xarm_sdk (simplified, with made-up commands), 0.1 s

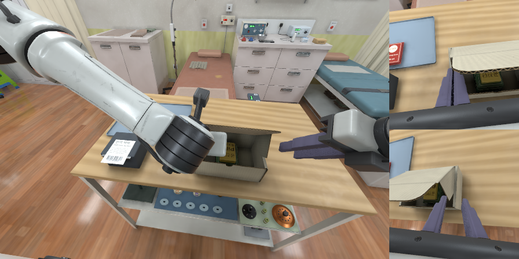R 425 -184 979, 48 31 -82, -3 -93 -37, 34. L 451 59 937, 69 3 -72, 7 -100 2, 2. Base. Head 11 43. Camera 151 15 1268, 72 14 -68, 19 -98 0
right.set_servo_cartesian([425.2, -184.0, 979.3, -155.9, -26.1, -13.1])
right.set_gripper_position(224)
left.set_servo_cartesian([451.3, 58.7, 936.9, 178.1, -43.6, 5.1])
left.set_gripper_position(12)
base.move(0.0, 0.0, 0.0)
head.move(10.8, 43.0)

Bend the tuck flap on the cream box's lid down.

right.set_servo_cartesian([424.7, -187.2, 983.7, -149.4, -18.8, -15.6])
left.set_servo_cartesian([451.5, 58.7, 937.2, 178.2, -44.1, 5.2])
left.set_gripper_position(2)
base.move(-0.1, 0.0, 0.0)
head.move(10.7, 43.0)
